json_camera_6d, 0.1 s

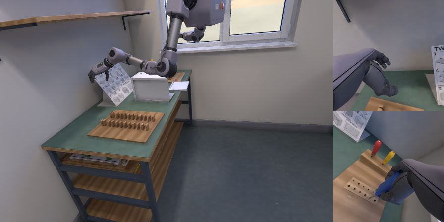R 18 -566 1887, 22 88 43, -94 7 33, 36, tips 15 18 124, 22 69 125, 5 69 126, -13 68 122, -31 63 109. L -429 -207 1175, -19 66 73, 97 3 24, 65, tips 15 -6 124, 24 -87 125, 5 -87 125, -14 -86 122, -36 -87 109. Base. Camera 1417, -11 -88 -47
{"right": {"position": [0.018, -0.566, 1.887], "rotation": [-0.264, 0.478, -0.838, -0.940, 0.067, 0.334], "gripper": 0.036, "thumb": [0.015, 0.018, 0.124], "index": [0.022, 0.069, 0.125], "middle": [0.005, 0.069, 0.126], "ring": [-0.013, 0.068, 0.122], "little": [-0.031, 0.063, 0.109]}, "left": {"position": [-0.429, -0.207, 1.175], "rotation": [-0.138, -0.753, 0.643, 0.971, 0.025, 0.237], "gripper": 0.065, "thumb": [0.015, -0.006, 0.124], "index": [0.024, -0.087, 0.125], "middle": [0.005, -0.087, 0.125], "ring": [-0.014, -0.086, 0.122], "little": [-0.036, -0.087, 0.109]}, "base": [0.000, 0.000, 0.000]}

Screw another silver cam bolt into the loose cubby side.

{"right": {"position": [0.017, -0.567, 1.887], "rotation": [-0.264, 0.481, -0.836, -0.940, 0.067, 0.335], "gripper": 0.021, "thumb": [0.019, 0.059, 0.109], "index": [0.020, 0.047, 0.118], "middle": [0.005, 0.056, 0.121], "ring": [-0.013, 0.062, 0.120], "little": [-0.032, 0.062, 0.110]}, "left": {"position": [-0.429, -0.207, 1.176], "rotation": [-0.137, -0.753, 0.643, 0.971, 0.025, 0.237], "gripper": 0.065, "thumb": [0.015, -0.007, 0.124], "index": [0.024, -0.087, 0.125], "middle": [0.005, -0.087, 0.125], "ring": [-0.014, -0.087, 0.122], "little": [-0.037, -0.087, 0.109]}, "base": [0.000, 0.000, 0.000]}
